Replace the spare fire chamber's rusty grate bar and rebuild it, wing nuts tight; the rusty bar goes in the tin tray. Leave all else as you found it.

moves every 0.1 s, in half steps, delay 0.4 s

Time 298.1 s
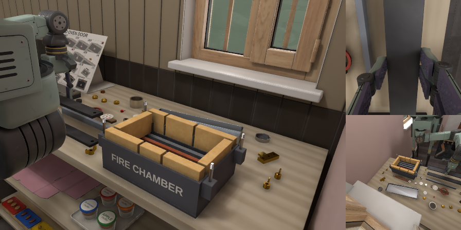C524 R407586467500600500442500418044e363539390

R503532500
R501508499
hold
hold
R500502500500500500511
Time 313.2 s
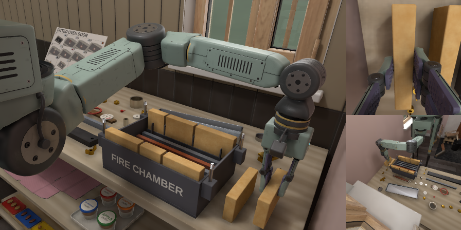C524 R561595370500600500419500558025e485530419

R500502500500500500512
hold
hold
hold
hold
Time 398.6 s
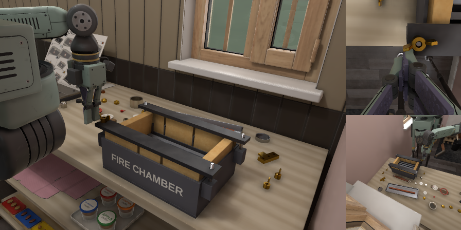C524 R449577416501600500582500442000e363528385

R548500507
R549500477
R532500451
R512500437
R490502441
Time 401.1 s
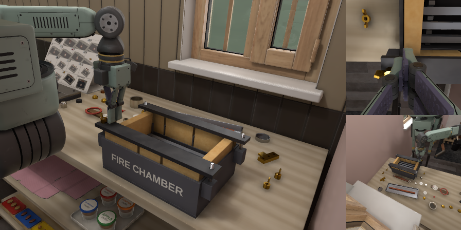C524 R463577417500600501582501442000e375524399

hold
hold
hold
hold
R500484500
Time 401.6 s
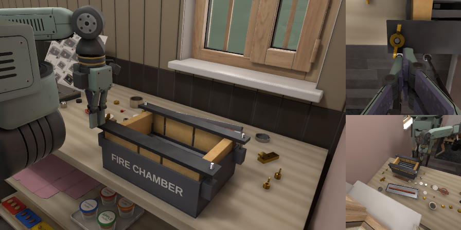C524 R453577409500600501582500443000e366527389

R501464501
R500434503
R500416508500500500532
R500426533
R499452559
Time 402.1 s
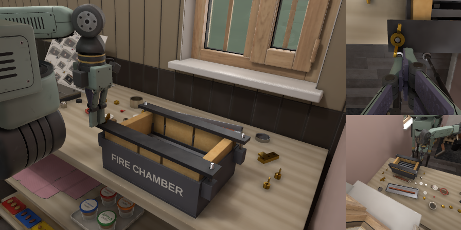C524 R453575409500600500582500443000e366527389

R497500582
R497540591
R497570596
R497582593
R497596582501502501500
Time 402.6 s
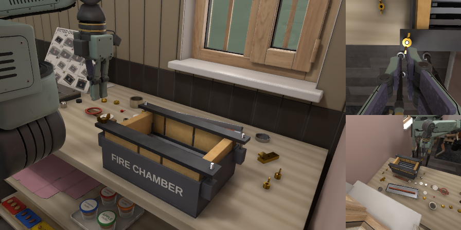C524 R453559418500600500582500443013e369521390

R497604558
R499612530
R500610508
R500588500
R500558497
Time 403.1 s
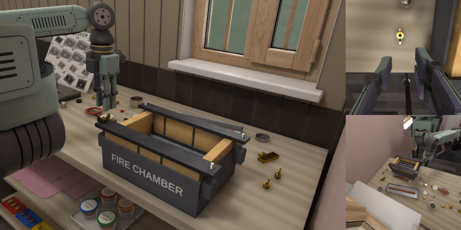C524 R452579440500600499582500442032e372529399

R500526500e493522499
R500510500
hold
hold
R501518499500496500500
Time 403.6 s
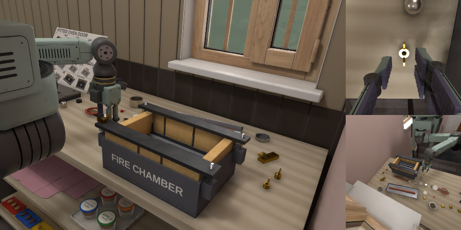C524 R452600442499600500581500442032e372540402

R501538499500494500500
R501550499
R500544500
R500528500
hold
hold
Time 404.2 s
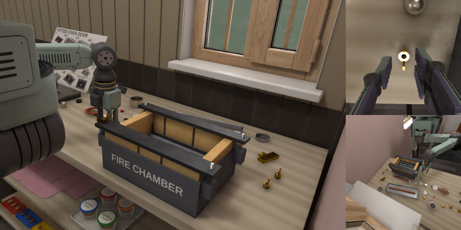C524 R452604442500600500583500444032e371544402

R500498500501498499468
hold
R500500500500500500500
hold
hold
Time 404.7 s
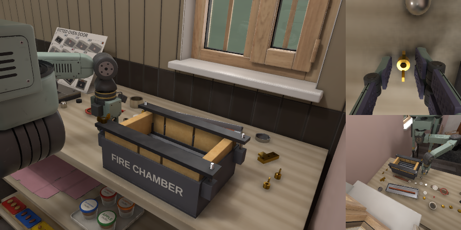C524 R452610442500600500583500444032e371546402

hold
hold
hold
hold
hold
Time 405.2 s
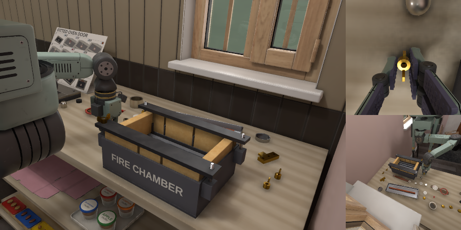C524 R452610442500600500583500444016e371546402

R500486500
R500466500
R500434500
R501408501
R514396505
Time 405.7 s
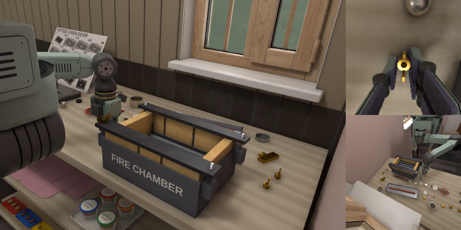C524 R452610442500600500583500444016e371546402

R533396509
R550396514499502499500
R559394517
R563398518500502500500
R563414518
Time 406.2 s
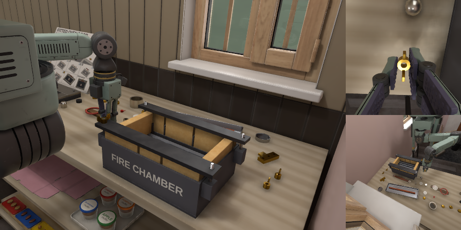C524 R453593443500600501583500445016e372537402

R569448521500502500500
R571484521500502500500
R557512518
R539518512
R517514505
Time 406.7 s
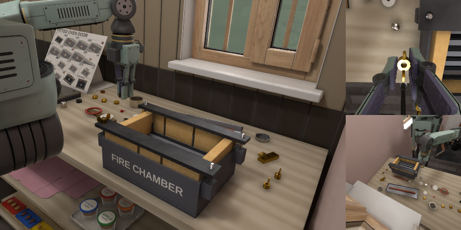C524 R467567447500600500582500443016e386523410

hold
R500502500
hold
R501502501
R506506508
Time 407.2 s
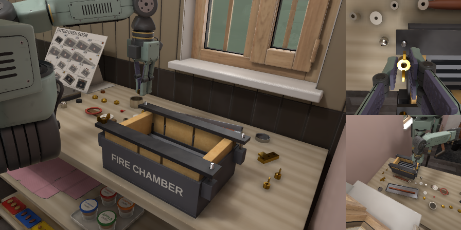C524 R480567450500600500582500443016e397522417

R510512515
R512522517
R509528514
R504528507
R500524500
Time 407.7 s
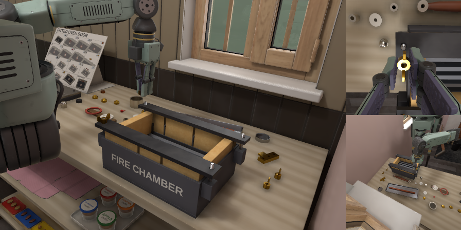C524 R480568451500600500582500443016e397522418

R500518500
R500514500
hold
hold
R500502500
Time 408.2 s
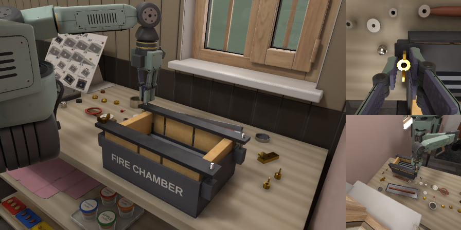C524 R482575453500600500582500443016e399525420

hold
R500502500500500500510
hold
hold
hold
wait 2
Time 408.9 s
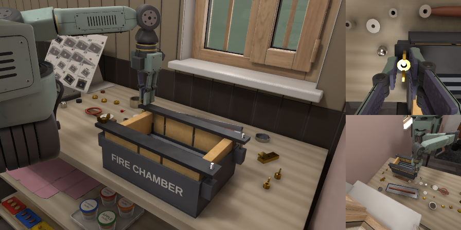C524 R482576454500600500582500443017e399526420

R499486499
R500472497
R504468496
R510478495500500500474
R524490492
R537502490
